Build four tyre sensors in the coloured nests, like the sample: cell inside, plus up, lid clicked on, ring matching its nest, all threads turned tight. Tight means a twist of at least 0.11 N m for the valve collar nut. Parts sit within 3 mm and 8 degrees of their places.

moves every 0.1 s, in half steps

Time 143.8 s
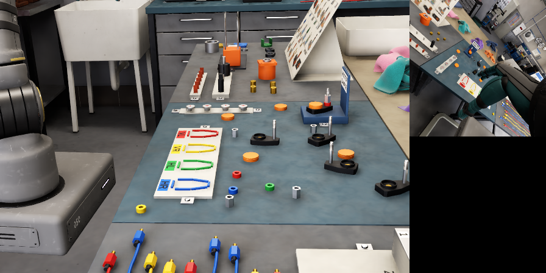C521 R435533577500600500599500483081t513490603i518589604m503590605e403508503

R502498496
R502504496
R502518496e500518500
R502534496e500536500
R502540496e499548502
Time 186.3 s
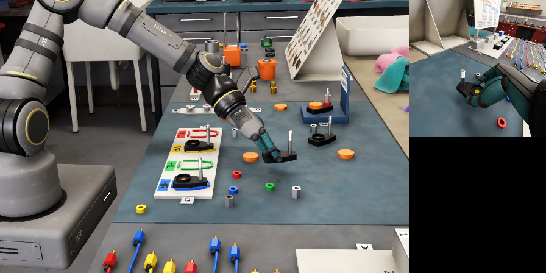C521 R525602496559580505508501400019t512517605i512560605m505537553e426525518

R347500554499520502500
R348500553499520502500t501523493m500501499e398480486
R350500552499520502500e404484482
R370506543499518502500e430488479
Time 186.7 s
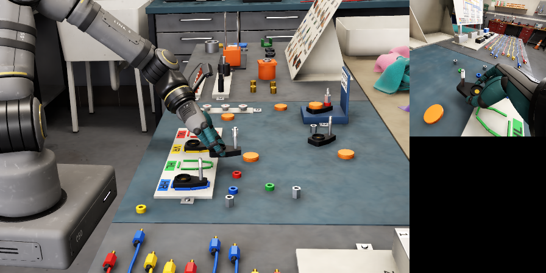C521 R499602505559580499497500400019t512517604i512560605m505538552e408521515

R407522530499514502500e464494487
R446528516e489502499
R477522506e500504504
hold
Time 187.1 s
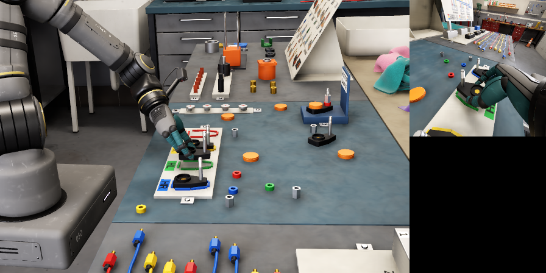C521 R487606509559581495492500400019t512517604i512560605m505538552e404520514

R499502497502502501500
hold
hold
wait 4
R503502499
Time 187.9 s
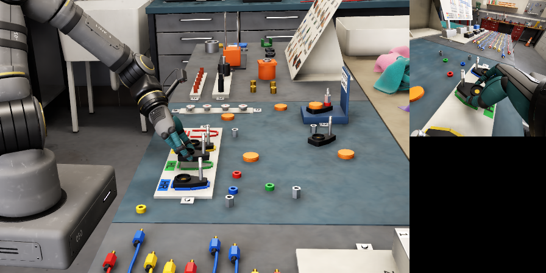C521 R486606509559581495491500400019t512517604i512560605m505538552e404520513

R503504499
hold
hold
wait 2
R501498498
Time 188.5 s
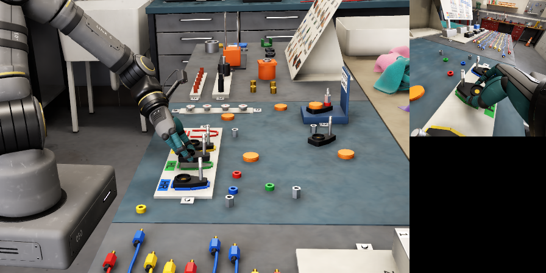C521 R487607510559581495491500400019t512517604i512560605m505538552e404520514

Re498508486
Re498512477
R501500498e500516473
Re500512482
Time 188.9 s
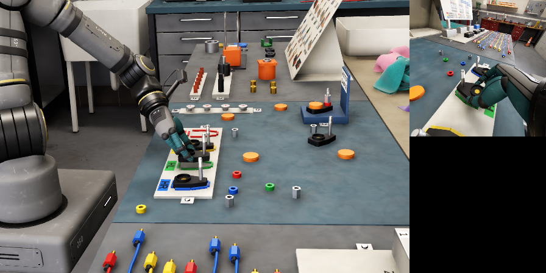C521 R487607510559581495491500400019t512517604i512560605m505538552e404522511

hold
hold
hold
R502508496
R502516496
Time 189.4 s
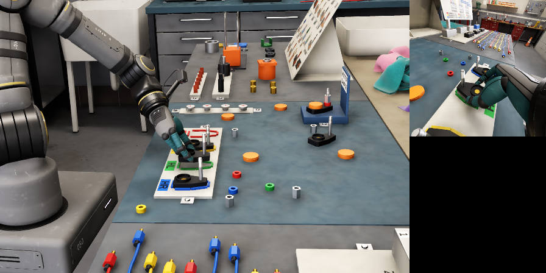C521 R487607510559581495491500400019t512517604i512560605m505538552e404523510

R502520496
R502520496
hold
hold
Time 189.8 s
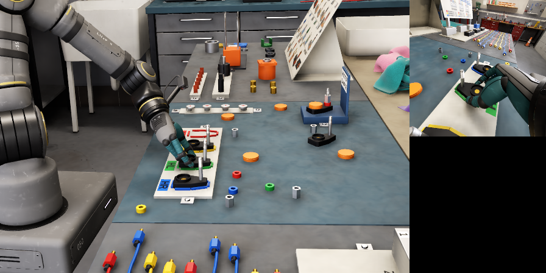C521 R487610509559581495491500400019t512517604i512560605m505538552e404524513

R501504498
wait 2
Rt500512498i501489498
Rt499500500i499500500
Rt500499500i500501500
Rt500499500i500502500
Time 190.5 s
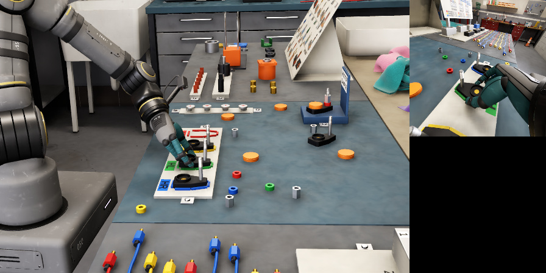C521 R487610509559581494491500400022t512515605i513560605m505538552e404525514

Rt500499500i500503500
R503502499t500498499i500504500
Rt500494499i499509500m500499504
Rt500495500i499511501m500498506
R501500498500500500500t501497500i500505500m500499507
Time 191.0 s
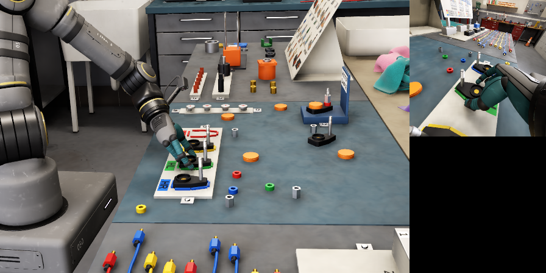C521 R487610509559581495491500400030t512510604i512568605m505537556e404525514

Rm500500505
Rt501501500m500500504
R501498498i500499500
Rm500500502
hold
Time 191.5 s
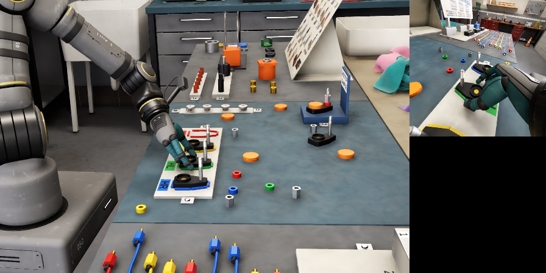C521 R487610509559581494491500400030t513510604i513569605m505536562e404525514

R501484498
R501456498e484490479
R502432496e470490470
R502420496e465490467
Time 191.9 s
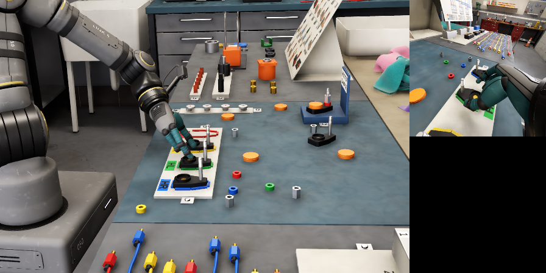C521 R487602509559581495491500400030t513510604i513568605m505536562e402523511

R501432498e470494474
R501458498e482496487
Re492500498
hold
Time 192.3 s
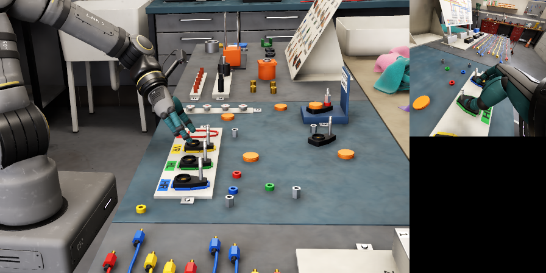C521 R487596509559581495491500400030t513510604i513568605m505536562e398522507

hold
hold
R501498498
Re511492486
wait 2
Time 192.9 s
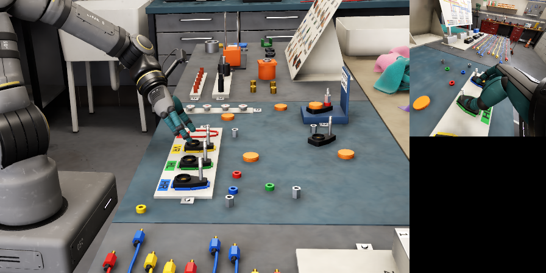C521 R487595509559581494491500400030t513510604i513568605m505536562e399522506

hold
hold
B500503501
B499513503
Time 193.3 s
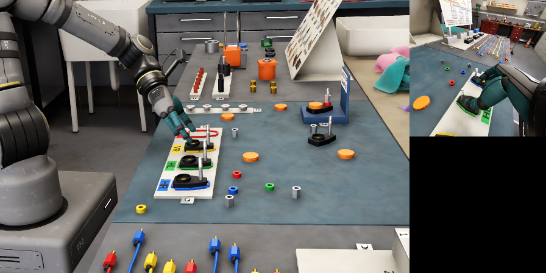C521 R487595510559581495491500400030t513510604i513568605m505536562e399521506

B497527505
B495540508
B494551511
B493558512
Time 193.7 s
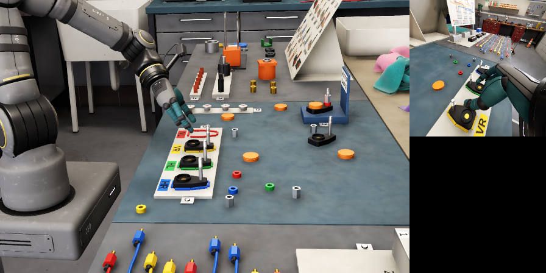C521 R487595527559581496493500400030t513510604i513568605m505536562e400521522

B493561512
B493561512
B494557512
B494549511
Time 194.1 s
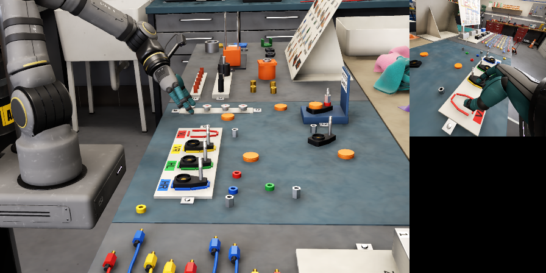C521 R486595557559581498497500400030t513510604i513568605m505536562e399521548

B496539508
B497526505
B499512503
hold
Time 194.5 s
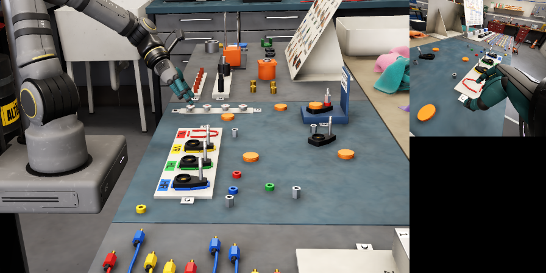C521 R486595571559581499498500400030t513510604i513568605m505536562e399521559

hold
hold
hold
Ri500501500
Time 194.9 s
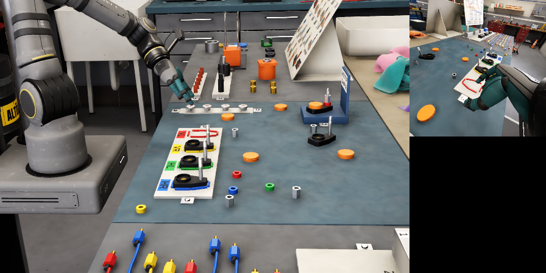C521 R486595570559581499498500400030t513510604i513568605m505536562e399521560

Rt500496501i501506501m499501508
Rt500489501i504510501m499508525
Rt500483500i505516500m499532539
Rt500484498i505514498m501545533
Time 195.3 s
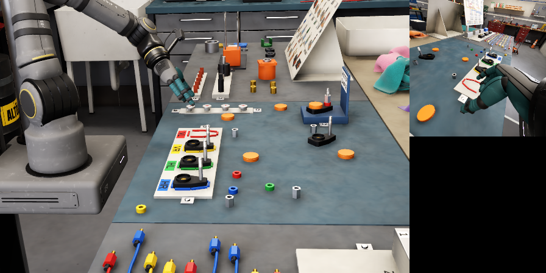C521 R486595570559581499498500400059t513496605i517583606m504553597e399521560

Ri504510498m501543517
Rm501526503
Rm500512499
hold
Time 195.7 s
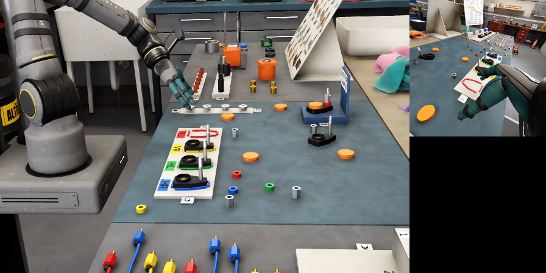C521 R486595570559581499499500400081t513490603i520589604m505588605e399521559

Rm500502500
hold
R506496496t500509501i500496501m500495500
R521488488500496504500t500515501i500491501m500489500e502500501
R546482478501490512500t500516501i500488501m500487500e516498499
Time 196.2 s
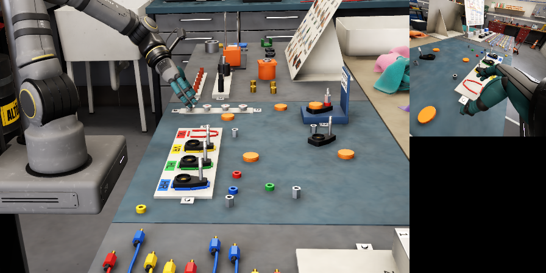C521 R488594569558582500500500400069t513500604i520582605m505582605e399521559

R585484462498482521500t500513500i500488500m500487500
R619488447499474529500t500507500i500489500m500489500e577496506
R642492438498472532500t500504500i500496500m500495500e588510534
R648494434495470533500i500496500m500496500e598524550
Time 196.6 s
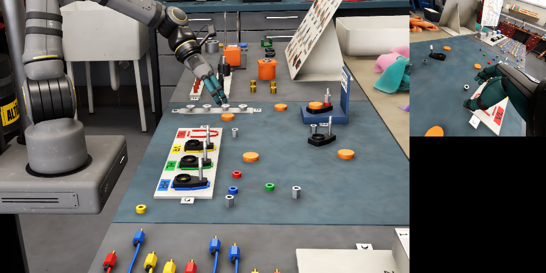C521 R507593561543590506513500401049t513510604i520571606m505570605e410521561

R650498435492468534500t500504500i500499500m500499500e615536547
R652500434492466534500t500501500m500499500
R656500431492466534500i500498500
R659500430490466535500t500499500
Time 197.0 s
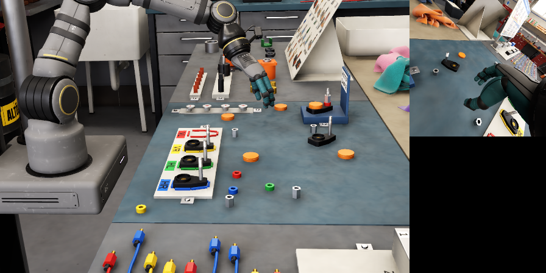C521 R532592551522597506532499405046t513511604i520569606m505569605e431528568

R652502434489468532500t500499500
R643504439488468530500
R617510448490474524500
R585522462493480519500
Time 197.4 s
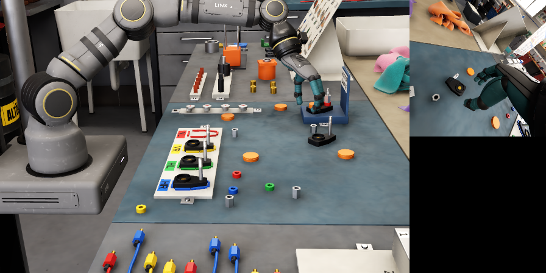C521 R554593541503600501547499412046t513510604i520569606m505569605e457544561

R552524476497488512500
hold
hold
hold
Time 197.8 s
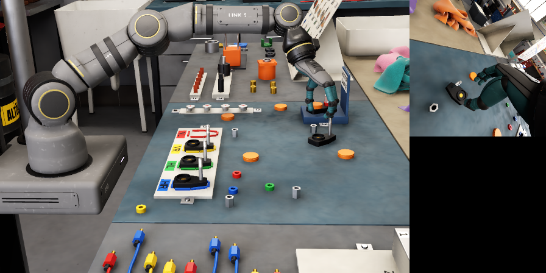C521 R559596539499600500550500414046t513510604i520569606m505569605e465553556

R501500498
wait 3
R500518496
R500538491
R501562494
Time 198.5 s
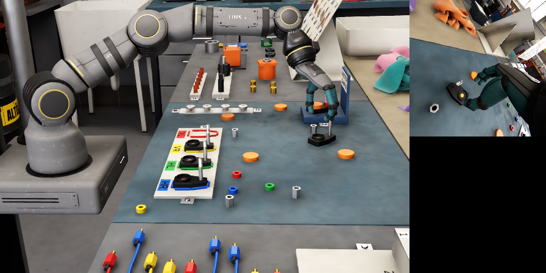C521 R559598538500600500551500414046t513510604i520569606m505569605e465553557

R500574496
R501568498
R499552497
R499528497501500498500
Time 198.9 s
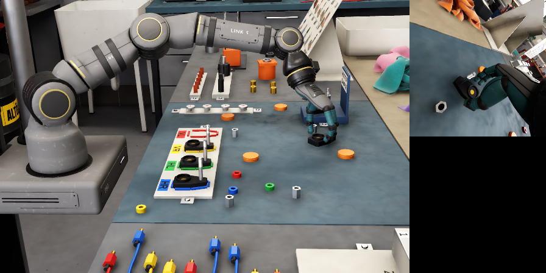C521 R559610538499600500550500414046t513510604i520569606m505569605e466555559

hold
hold
hold
Rt500503500i500497500m500497500
Rt500505500i500495500m500495500
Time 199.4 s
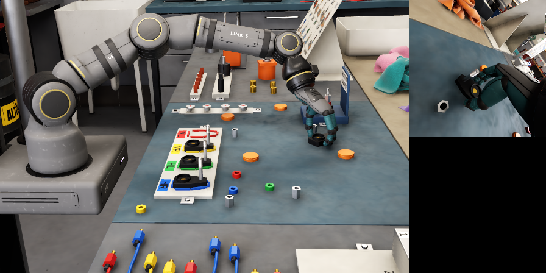C521 R559611538500600500551500414045t513511604i520568606m505569605e465555559

hold
Rt500504500i500495500m500495500
Rt500504500i500495500m500495500
Ri500494500m500495500
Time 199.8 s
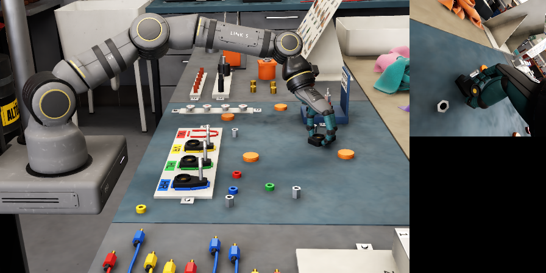C521 R559611538500600500551500414034t513515604i520562606m505563605e465555559

Rt500499500i501500500m500495500
Rt500509499i500495499m500497499
Rt501520495i499491497m500493497
Rt502529491i498487496m500490495
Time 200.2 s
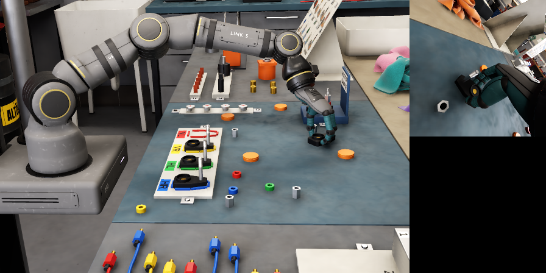C521 R559611538500600500551500414031t513517604i520560605m505561605e465555559

R498496499t503527492m500489496
R496478500t503527492i499485497m500487496
R486458502500504500500t503526492
R450446511500514500500
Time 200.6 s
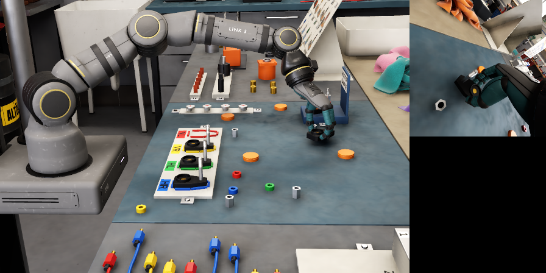C521 R558607538500600500550500413030t513517604i521560606m506560605e464553559

R407450522500524500500
R372466531500534500500
R350484534499538502500
R342496537499542502500
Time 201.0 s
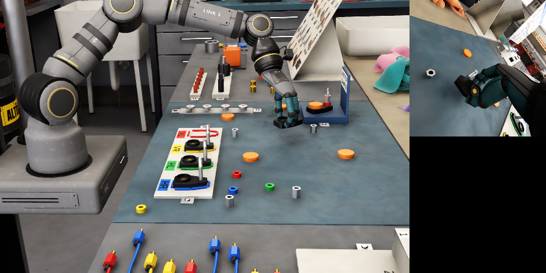C521 R537602543501600500532500405030t513517604i521560606m506560605e451540567

R339500537499542502500e394440531
R339500537501542503500e396448518
R340500536501542503500e399452502
R342500537501542503500e407454486
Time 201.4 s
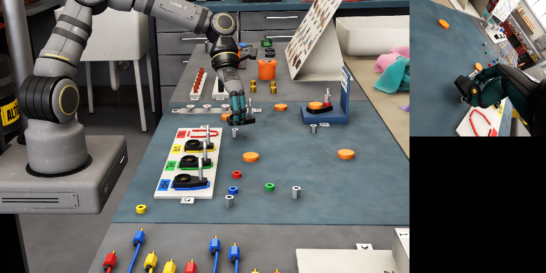C521 R510602550501600501509501400030t513517604i521560606m506560605e432530570

R351504532498540504500
R386516524498532504500
R426528515498520504500t504527491m499488496
R463526507
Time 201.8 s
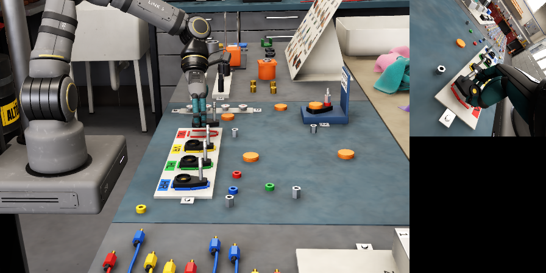C521 R491605554501600500492500400030t513517604i521560606m506560605e421525567

hold
R496504498500502500500
R501500498500502500500
hold
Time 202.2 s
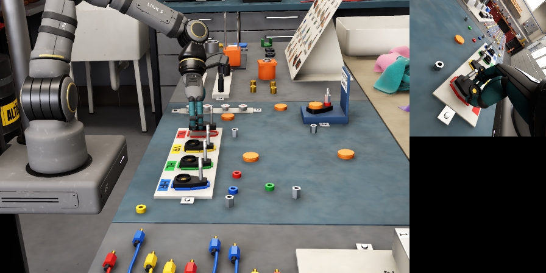C521 R490606555500600500491500400030t514517604i521560606m506560605e420525567

hold
hold
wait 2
R499508497
R499516497502500501500
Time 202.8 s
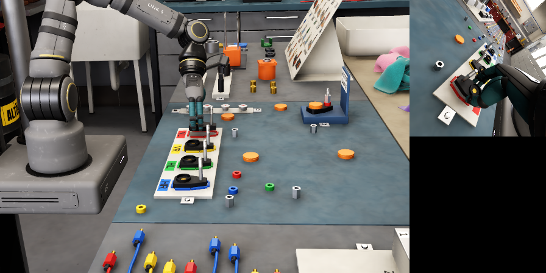C521 R490607554500600500491500400030t514517604i521560606m506560605e421525567

R500522496
R499520497
R499514497
hold
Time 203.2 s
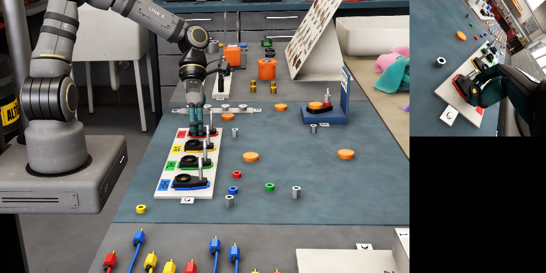C521 R490610554500600500491500400030t514517604i521560606m506560605e422526569

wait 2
Rt501514497i499493498m499494498
R501502498t500501500i500500501m500499500
Rt500499500i500501500m500501500
Rt500499500i500502500m500502500
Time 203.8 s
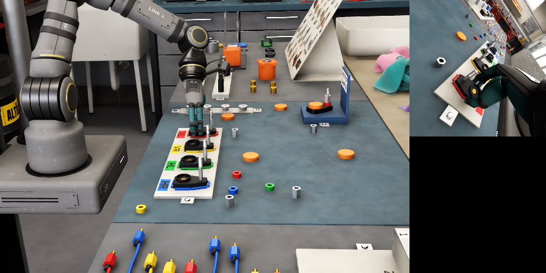C521 R490610554500600500491500400034t513515605i521561606m505562605e422526569

Rt500499500i500503500m500502500
Rt500498500i500504500m500503500
Rt500493500i500510500m500507500
Rt500495499m500508500
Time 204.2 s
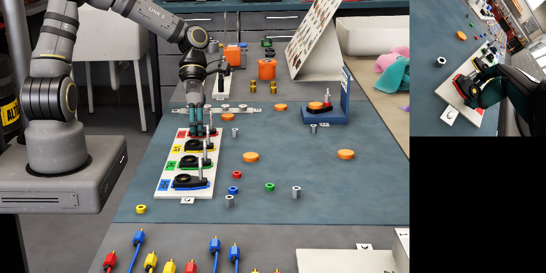C521 R490610554500600500491500400043t513511605i521568606m505566605e422526569

Rt500497500i499504500m500508501
Ri499500500m500502500
Rm500499500
Rm500498500
R501498498
Ri500499500
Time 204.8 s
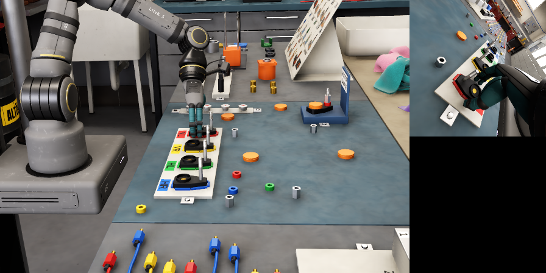C521 R490610554500600500491500400047t513509605i520569606m505569605e422526569

R500486500
R499464502500498500500
R497446530500488500500
R493444574500470500500
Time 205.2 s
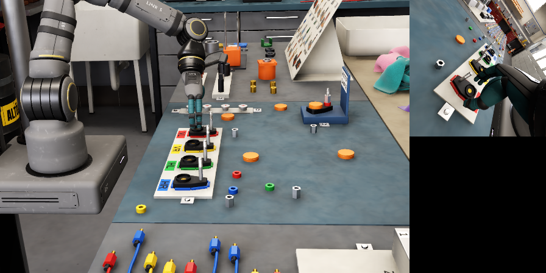C521 R490604557500600500494500400047t513509605i520569606m505569605e420524566

R489456619500454500500
R485476649500442500500
R482490660500438500500
R481498662500436500500
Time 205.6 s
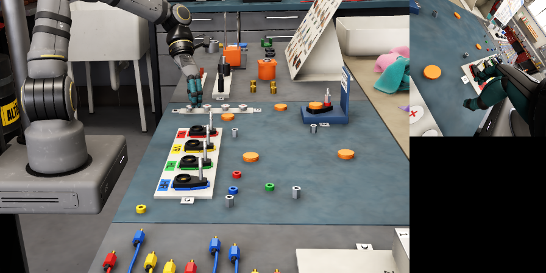C521 R487599582500600500527500404047t513509605i520569606m505569605e415524567

R484502643500444500500
R488508612502456501500
R493510570502472501500
R497506534
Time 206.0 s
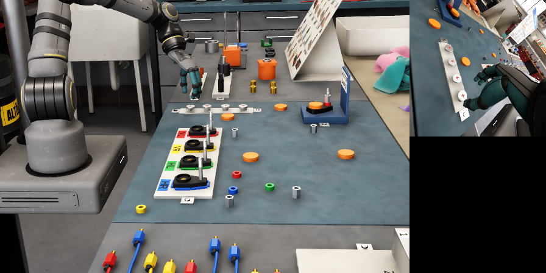C521 R485601600500600500550500413047t513509605i520569606m505569605e413527573

R499502511
hold
hold
hold
R502522496t500505500i500495500m500495500
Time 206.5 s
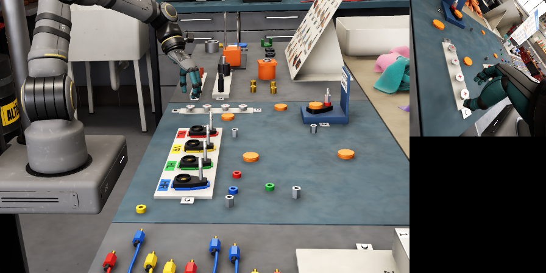C521 R485601601500600500551500414047t513510605i520568606m505569605e413528574

R502542496
R502552496i500495500m500495500
R501546498m500499500
R501530498t500510499i500494499m500495499
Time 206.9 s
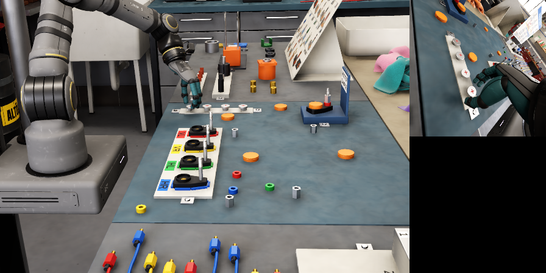C521 R485609601500600500551500414036t513514605i520563606m505564605e414530576

Rt499501500i500499500m500499500
Rt499500500i500501500
hold
Rt500499500
hold
Rt500505500i500494500m500495500
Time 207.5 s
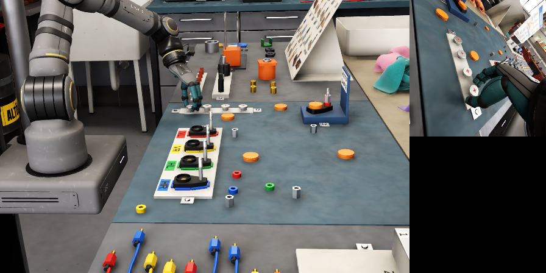C521 R485610601500600500551500414034t513516605i520563606m505562605e414530577

hold
Rt500505500i500494500m500495500
Rt500504500i500494500m500495500
Rt500504500i500494500m500495500
